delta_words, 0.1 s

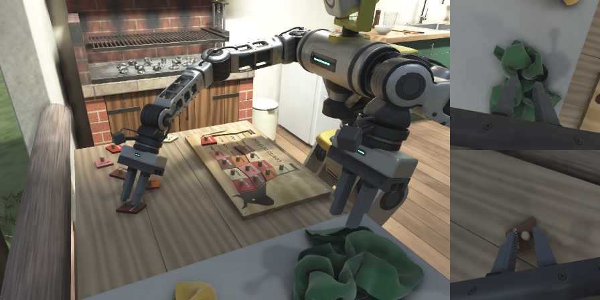R -233 472 644, -29 81 -50, -87 0 49, 24. L 187 324 400, -22 97 -11, -44 0 90, 25. Base. Camera 498, 0 47 88, 100 0 0

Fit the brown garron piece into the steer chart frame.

R left 1 tipaway 0 close 17 B500500500
